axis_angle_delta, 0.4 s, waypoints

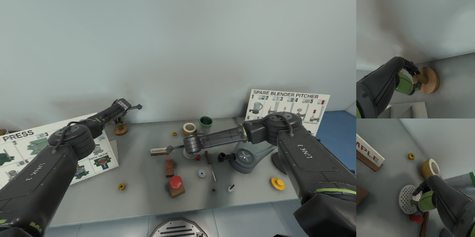R 475 -110 23, -5 -20 -98, 100 1 -5, 3, tips 15 33 124, 16 58 126, 7 44 63, -10 42 57, -22 41 52. L 682 335 62, -18 27 -95, -83 -56 0, 20, tips 15 -29 124, 24 -64 125, 6 -65 125, -10 -41 57, -21 -41 52. Base. Camera 108 -7 624, 73 -6 -68, -8 -100 0

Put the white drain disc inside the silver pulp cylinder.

right position: 0.1 0.1 0.1; gripper: 0.0; thumb: 0.1 1.2 -0.4; index: 0.2 -1.2 -0.4; middle: 0.0 0.1 -0.1; ring: 0.0 0.2 -0.1; little: 0.0 0.0 0.0
left position: -0.1 0.0 0.5; gripper: 0.6; thumb: 0.2 -1.7 -0.5; index: -0.1 0.8 -0.2; middle: 0.0 0.8 -0.3; ring: -0.1 -0.2 -0.1; little: 0.0 -0.1 -0.1
